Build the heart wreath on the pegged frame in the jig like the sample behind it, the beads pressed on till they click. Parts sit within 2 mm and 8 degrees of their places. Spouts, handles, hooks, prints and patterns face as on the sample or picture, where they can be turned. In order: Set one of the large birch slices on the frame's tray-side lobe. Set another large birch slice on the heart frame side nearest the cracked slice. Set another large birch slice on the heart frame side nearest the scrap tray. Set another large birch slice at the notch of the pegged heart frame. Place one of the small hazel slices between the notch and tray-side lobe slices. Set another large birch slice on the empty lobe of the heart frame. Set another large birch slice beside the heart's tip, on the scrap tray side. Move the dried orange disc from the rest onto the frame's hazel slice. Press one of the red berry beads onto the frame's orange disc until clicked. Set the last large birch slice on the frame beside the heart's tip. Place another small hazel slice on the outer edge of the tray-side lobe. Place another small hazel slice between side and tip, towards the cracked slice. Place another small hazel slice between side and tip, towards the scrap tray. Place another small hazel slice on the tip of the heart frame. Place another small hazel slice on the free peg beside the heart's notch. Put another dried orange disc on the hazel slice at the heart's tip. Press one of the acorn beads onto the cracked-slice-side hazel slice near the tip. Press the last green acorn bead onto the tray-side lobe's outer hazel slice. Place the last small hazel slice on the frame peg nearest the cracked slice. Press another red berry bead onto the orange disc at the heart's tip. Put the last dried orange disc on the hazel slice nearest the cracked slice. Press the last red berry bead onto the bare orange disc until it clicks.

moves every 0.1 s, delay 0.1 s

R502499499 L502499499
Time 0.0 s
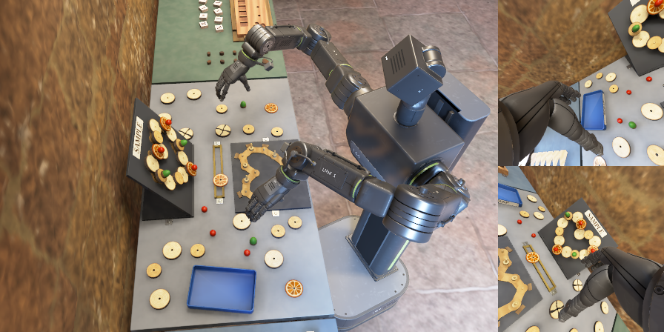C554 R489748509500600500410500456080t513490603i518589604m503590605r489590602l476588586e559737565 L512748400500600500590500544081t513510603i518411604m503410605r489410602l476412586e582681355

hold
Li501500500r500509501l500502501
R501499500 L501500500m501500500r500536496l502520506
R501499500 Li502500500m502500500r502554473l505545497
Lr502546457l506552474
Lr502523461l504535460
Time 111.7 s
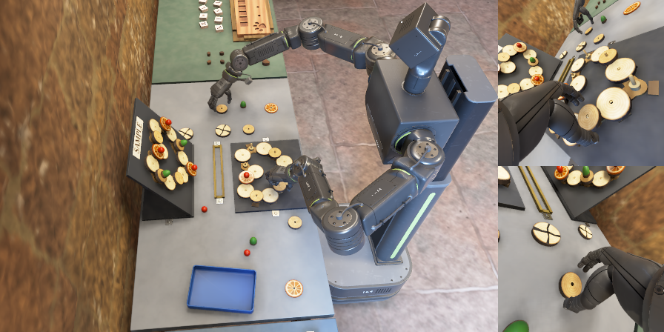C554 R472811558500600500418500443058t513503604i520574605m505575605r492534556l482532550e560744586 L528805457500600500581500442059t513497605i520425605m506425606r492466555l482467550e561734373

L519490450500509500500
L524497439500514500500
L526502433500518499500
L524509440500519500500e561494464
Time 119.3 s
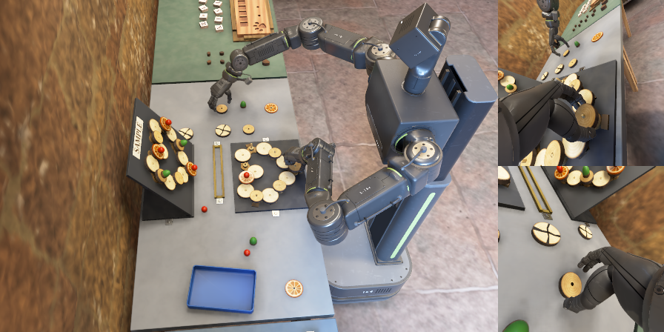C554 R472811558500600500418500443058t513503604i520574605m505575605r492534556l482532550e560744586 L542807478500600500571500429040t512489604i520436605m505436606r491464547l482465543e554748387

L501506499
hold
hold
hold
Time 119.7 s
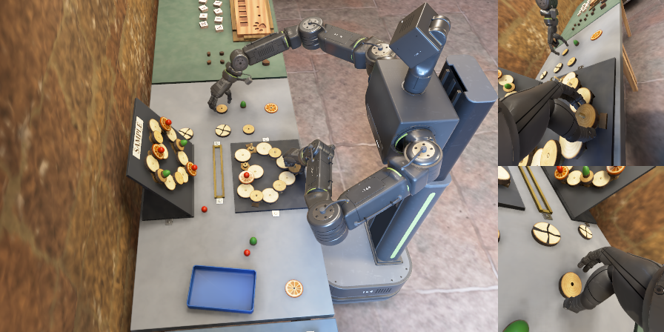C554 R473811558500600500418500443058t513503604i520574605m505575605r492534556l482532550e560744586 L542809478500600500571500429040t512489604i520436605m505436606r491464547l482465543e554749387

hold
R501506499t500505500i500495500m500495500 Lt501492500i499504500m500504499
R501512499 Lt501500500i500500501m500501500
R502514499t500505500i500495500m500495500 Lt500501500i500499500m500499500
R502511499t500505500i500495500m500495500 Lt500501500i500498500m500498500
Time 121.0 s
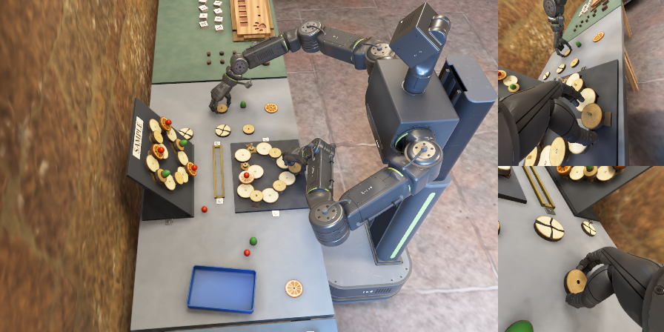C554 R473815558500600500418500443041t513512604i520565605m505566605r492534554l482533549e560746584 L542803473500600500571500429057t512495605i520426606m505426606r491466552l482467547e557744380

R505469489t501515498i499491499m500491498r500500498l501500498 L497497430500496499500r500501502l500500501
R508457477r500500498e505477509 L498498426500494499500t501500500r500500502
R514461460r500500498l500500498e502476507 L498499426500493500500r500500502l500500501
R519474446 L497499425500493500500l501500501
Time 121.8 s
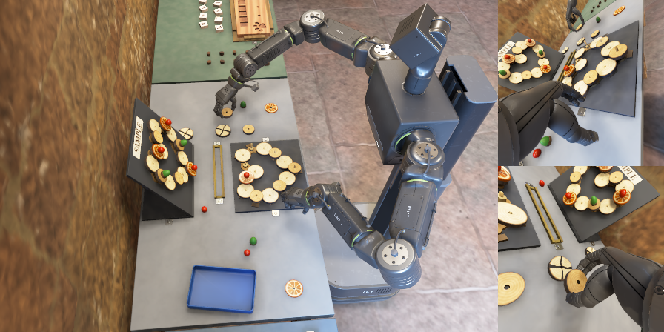C554 R480801536499600500418500443040t513512604i520564605m505565605r492533550l482533545e560737587 L539802430500600501579500438057t513496605i520426606m505426606r491466555l482467549e592735352

R524499431e480501480 L497499426499492500500
R523499431e478501477 L497499426500492500500
R523500431 L497500426500492500500
R523500431 L496500426499493500500
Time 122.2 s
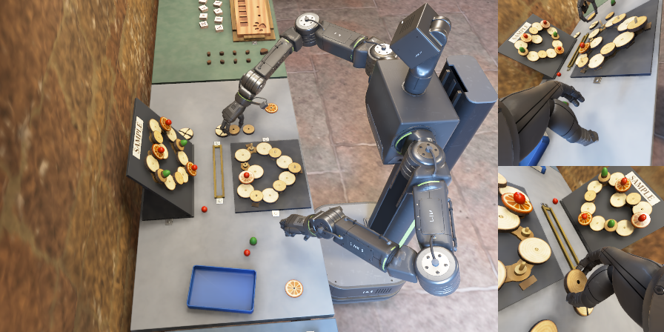C554 R488801511500600500418500443040t513512604i521564605m505565605r492534548l482534544e552738579 L538802402500600501585500447057t513496605i520426606m505426606r491466555l482467550e616733347

R524501431r499501499l500501499 L496502426499493500500
R523503435 L496504429499494500500
R518506449 L498511440499494500500
R513509465e487508475 L499517454499495500500
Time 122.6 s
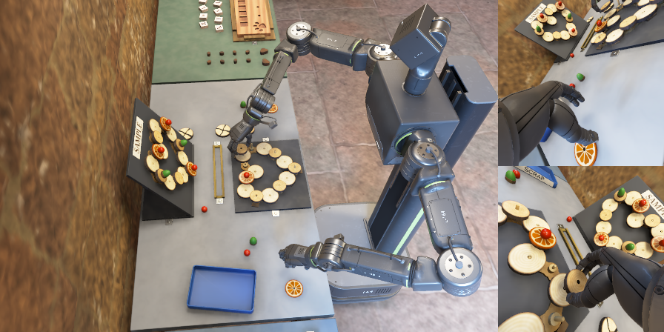C554 R495802488500600500418500443040t513512604i521564605m505565605r491535547l482534543e545742568 L536803378500600501589500454057t513496605i520426606m505426606r491466555l482467550e624733347

R507507483 L500519473
L500517487499498500500
L501511496
R501500501
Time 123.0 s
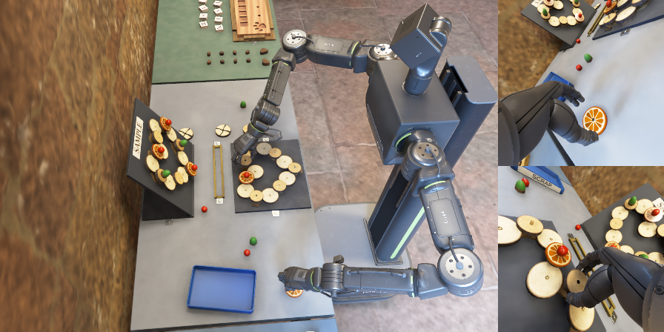C554 R498804482500600500418500443040t513512604i521564605m505565605r491535547l482535543e543742564 L536809368501600500590500457057t513496605i520426606m505426606r491466555l482467550e622733347

hold
hold
hold
hold
Rt502516498i499492499m500492499r500501499l500501500
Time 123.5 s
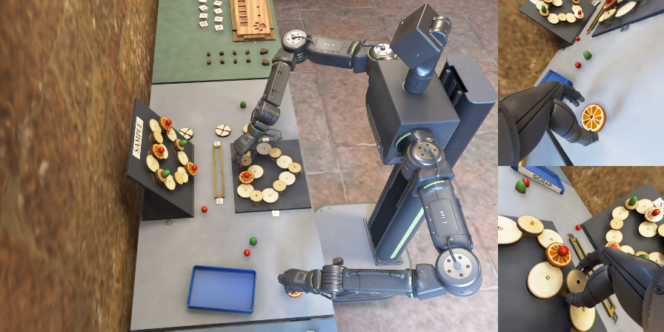C554 R498804482500600500418500443040t513512604i521564605m505565605r491535547l482535543e543743564 L536810368501600500590499457057t513496605i520426606m505426606r491466555l482467550e622733347

hold
R500500503 L500498503
hold
L500498503
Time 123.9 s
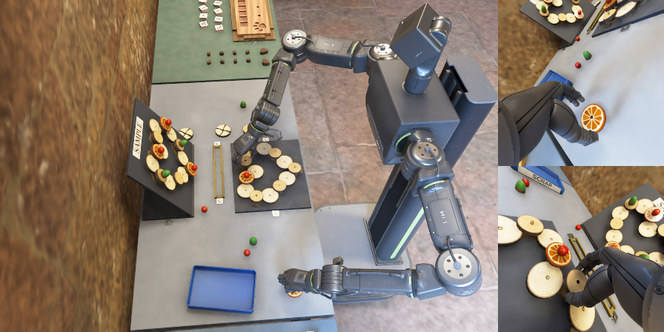C554 R497804482500600500418500443040t513512605i521564605m505565606r491536547l481536543e543743564 L536810368501600500590499457057t513496605i520426606m505426606r491466555l482467550e622733347

R501500502
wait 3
R501499501
hold
hold
Li500499500m500501499
Lt500503500i498495500m499512496
Lt500509500i496490500m499529483
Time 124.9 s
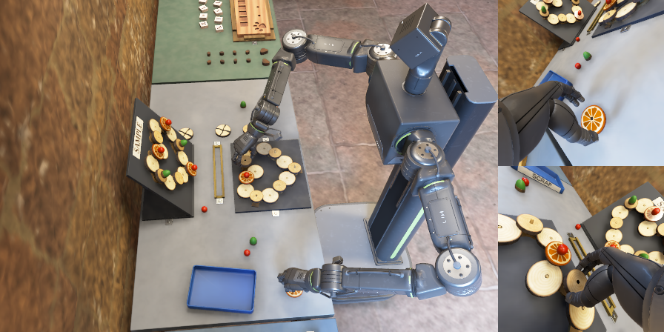C554 R497805482500600500418500443040t513512605i521564605m505565606r491536547l481536543e543743565 L536810368501600500590499457057t513496605i520426606m505427605r491466555l482467550e622733347

Lt500513499i494487499m500534468
Lt500512498i494490498m501525465
hold
hold
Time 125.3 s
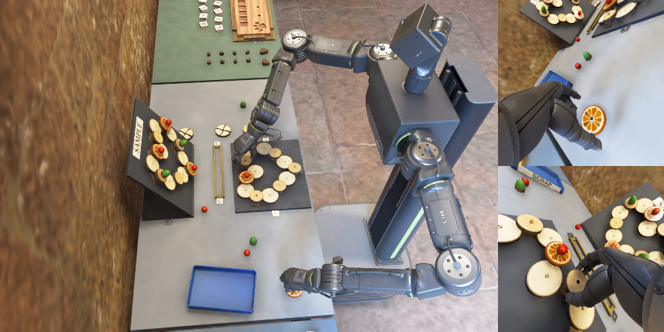C554 R497805482500600500418500443040t513512605i521564605m505565606r491536547l481536543e543743565 L536810368501600500590499457058t513508604i514412604m505462572r491466555l482467550e622733347

Lm500501495
Lm500500496
Rt500516497m500492498
hold
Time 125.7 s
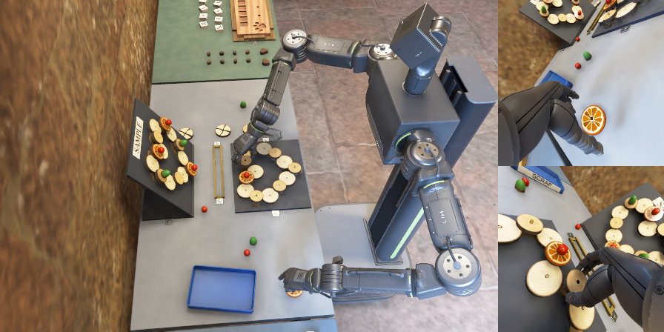C554 R497805482500600500418500443040t513512605i521564605m505565606r491536547l481536543e543743565 L536810368501600500590499457060t513510603i513411604m505463563r491466555l482467550e622733347

hold
Lt500495502i500502501
R501501501 L501500501t500490499i500507502
R501503501 L501502501t500485494i500511497
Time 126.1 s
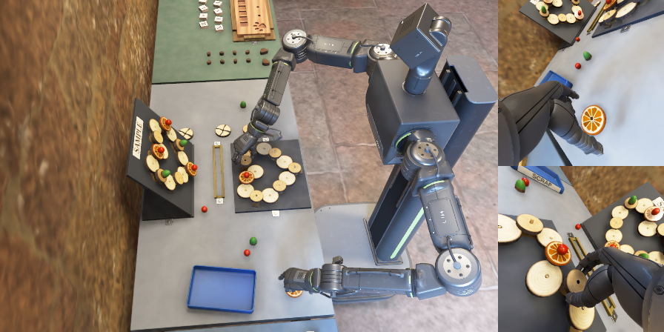C554 R497805482500600500418500443040t513512604i521564605m505565606r491536547l481536543e543743565 L536810368501600500590499457058t513509604i513412604m505463563r491466555l482467550e622733347

R501504501 L501503501t500487489i500512492
R501505501 L501503501t500489488i500509489
R501506501 L501503501t500496493i500508488
R501506501 L501503501t500496496i500503494
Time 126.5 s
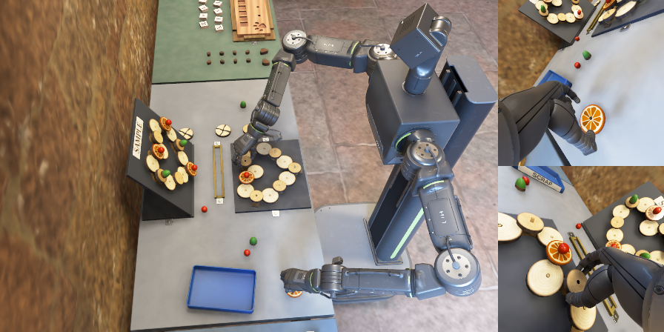C554 R497806482500600500418500443040t513512604i521564605m505565606r491536547l481536543e543744564 L536811368501600500590499457034t513492593i513427597m505463563r491466555l482467550e621733347

R500506501 L501503501i500503496
R500505501 L501503501i500501501m500500499
L501503501t500501499i500501499m500500499
R501502501 L501503501t500500499m500501500
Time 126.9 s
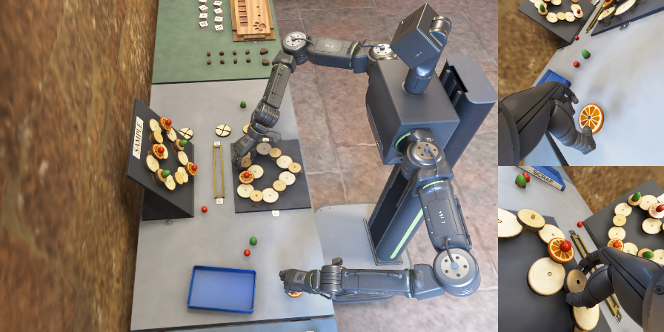C554 R497808482500600500418500443040t513512604i521564605m505565606r491536547l481536543e543745564 L536812368501600500590499457029t513489591i513431592m505463562r491466555l482467550e621733347

Lm500500501
R501500501
hold
hold
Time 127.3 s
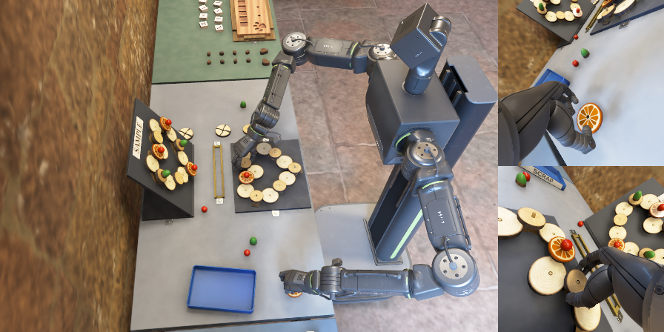C554 R497809482500600500418500443040t513512604i521564605m505565606r491536547l481536543e544745564 L536813368501600500590499457029t513489590i513432591m505463563r491466555l482467550e620733347

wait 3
L500500501t500506504i500495505
L500501501t500508507i500493507
L500503501
L501504501
L501504501
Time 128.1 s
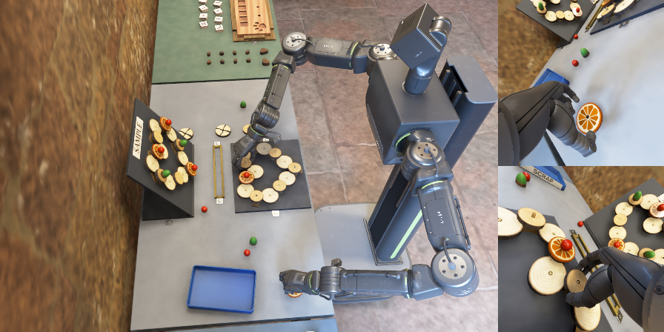C554 R497809482500600500418500443040t513512604i521564605m505565606r491536547l481536543e544745564 L536814368501600500590499457040t513497597i513424598m505463563r491466555l482467550e620733347

L501505501
L501505501
L501506501
L501506501
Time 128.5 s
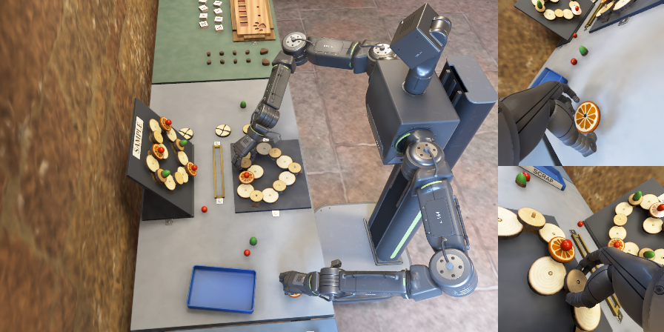C554 R497809482500600500418500443040t513512604i521564605m505565606r491536547l481536543e544745564 L536816368501600500590499457040t513497597i513424598m505463563r491466555l482467550e619734347

L501505501
hold
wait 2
Rt501508499i499496500m500496499 L501503500t500495494i500505494
Rt500499500i500499500m500499500 L501504500
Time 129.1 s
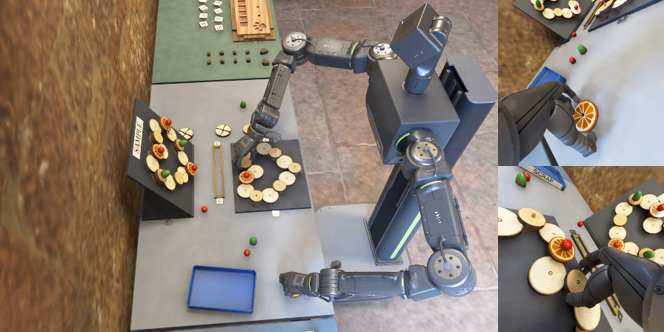C554 R497809482500600500418500443040t513512604i521564605m505565606r491536547l481536543e544745564 L536817369500600500590500457040t513497597i513425598m505463563r491466555l482467550e618734347

Ri500501500m500501500 L501505500t500495494i500505494
Rt500499500i500502500m500502500 L501504501t500497498i499500500
Rt500499500i500503500m500503500 Lt500496500i500503501m500500499
R501499501t500498500i500503500m500503500 Lt500495500i501505501m500500497r500500498l500500498
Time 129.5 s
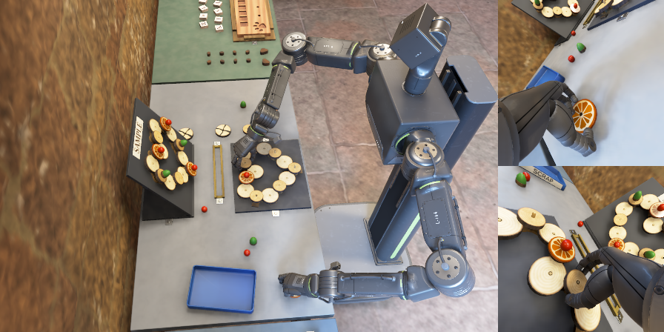C554 R497809482500600500418500443044t513510604i521566605m505567606r491536547l481536543e544745564 L536819368500600500590500457033t513492591i512429592m505463563r491466555l482467550e617734347

R501493501t500493500i500507500m500507500r500499503l500498502 L501502501500500500500
R501486503t500495500l500499502 L501501501t500495499i501506500m500500497r500500497
R504481518r500498506l501498505 L501496501i501505500m500500497l501499498
R507481536i499502500r500500504l501499502 L501488502
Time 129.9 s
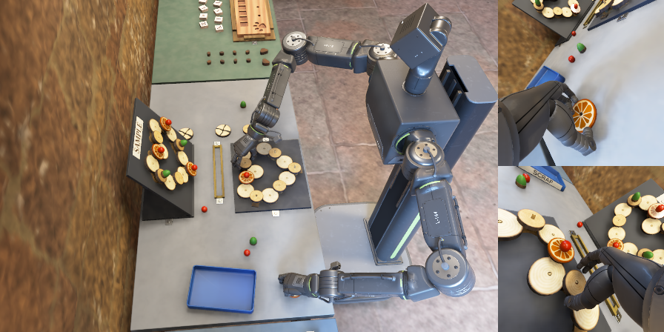C554 R498806483500600500418500443055t513505604i521572605m505573606r491535549l481534545e544743566 L536818368500600500591500457032t513491591i513429592m505463560r491466553l482467548e618734347

R511487555r500500502l501498503e527485544 L501471505i501506500m500500497r500500498l501499498
R513492566r500500502l500499502 L502455511500500501500t500495499i500506498
R513497571 L503449526
R511499573500500499500 L504455542t500493499i500508497m500500498r500499498l500500498
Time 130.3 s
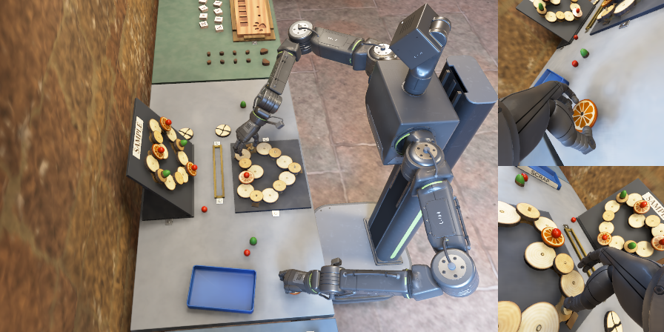C554 R500802500499600500418499443057t513504604i520574606m505574606r492534553l482532548e555739581 L536809370500600500590500457030t513489591i513430593m505463556r492466551l482466546e623733347

R507500573r500500502l501500501 L504470558
R502500573 L504484567
R497500573 L504494572i501508498m500499498r500499498l500499499
R493499573l500501501e536490523 L505499574
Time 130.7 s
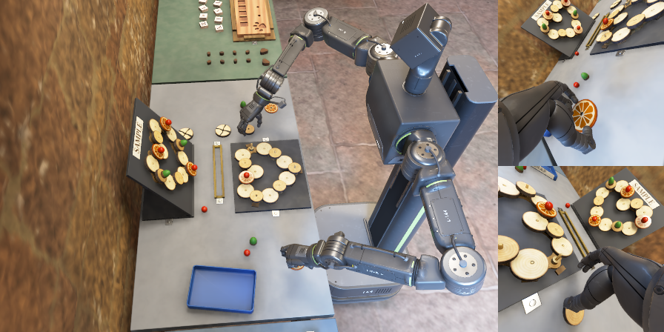C554 R502802524500600500418500443057t513504604i520574606m505574606r492534555l482532549e569736594 L537799388499600500590500457030t513489591i513430592m505463555r492466549l482466544e620732347

R490499573e529491517 L506500574e452501502
R487500571 L506499574e444499506
R485502568 L506499574t500493498r500499499l500500499
R486505562 L506499573
